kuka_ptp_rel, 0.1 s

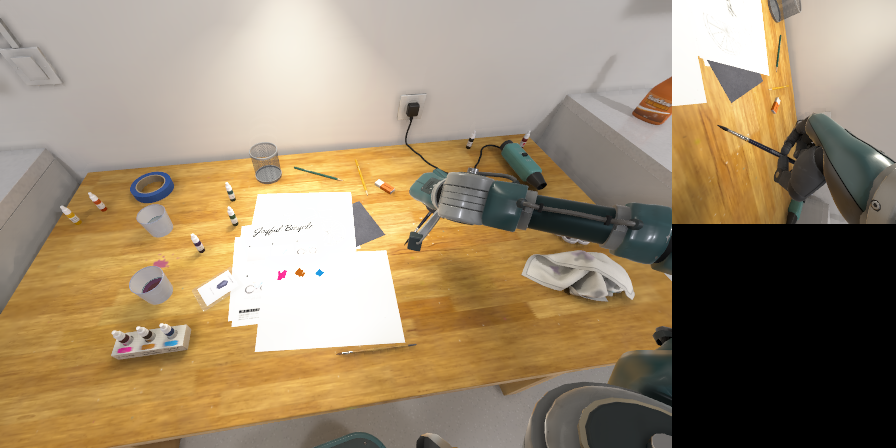R joints 65 81 -83 122 28 -61 31, 498 -375 125, 15 -55 -82, 96 29 -2, 0, tips 17 36 107, 19 53 108, 7 43 68, -10 42 60, -21 41 54. Torso joints 677. Base. Head -17 50. Camera 126 -28 614, 61 -19 -77, -29 -96 0

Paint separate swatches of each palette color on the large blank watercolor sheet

PTP_REL {A1 -0.37, A2 -2.46, A3 0.35, A4 0.40, A5 -0.01, A6 -0.65, A7 0.06}
GRIP(0.1)
